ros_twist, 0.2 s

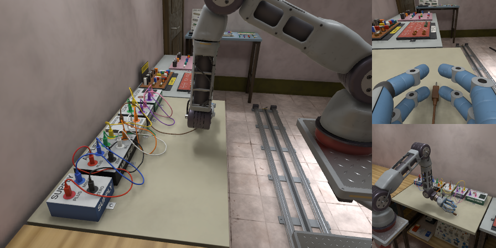R 683 -305 53, -2 -95 -31, -100 2 0, 12, tips 19 -14 147, 18 14 146, -18 14 147, -18 -14 146. Base. Camera 659 655 514, 9 -86 -49, -99 -11 2

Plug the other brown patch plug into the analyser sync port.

twist: {linear: {x: 0.000, y: 0.003, z: -0.036}, angular: {x: 0.00, y: 0.00, z: -0.25}}
gripper: {position: 0.012}
thumb: {thumb_x: 0.000, thumb_y: 0.000, thumb_z: 0.000}
index: {index_x: 0.000, index_y: 0.000, index_z: 0.000}
middle: {middle_x: 0.000, middle_y: 0.000, middle_z: 0.000}
ring: {ring_x: 0.000, ring_y: 0.000, ring_z: 0.000}
cmd_vel: {linear: {x: 0.000, y: 0.000}, angular: {z: 0.00}}
